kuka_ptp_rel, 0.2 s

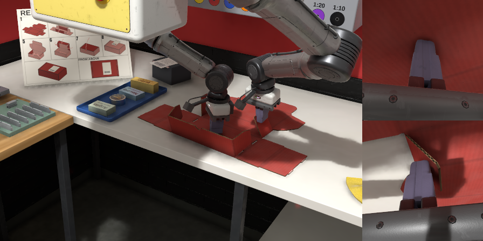R joints 48 34 -87 87 44 -64 69, 491 -184 64, 18 -2 -98, 10 99 0, 0. L joints 51 0 -104 65 57 -64 32, 414 -64 15, 0 0 -100, 72 70 0, 0. Torso joints 571. Camera -758 -671 701, 76 48 -45, 54 -84 3

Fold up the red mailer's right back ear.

R: PTP_REL {A1 2.00, A2 1.17, A3 1.11, A4 -1.00, A5 7.58, A6 -2.58, A7 -5.27}
R: GRIP(0.2)
L: GRIP(0.2)
